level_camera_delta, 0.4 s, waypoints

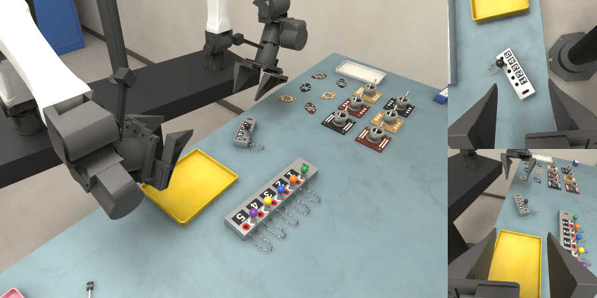R -82 363 456, 55 43 71, 81 -6 -59, 75. L 81 444 717, -23 88 -42, -73 13 68, 75. Camera 565, 3 68 74, 100 -4 0

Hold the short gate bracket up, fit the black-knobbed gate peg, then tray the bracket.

R500500500500500500500 L502518498498479513500
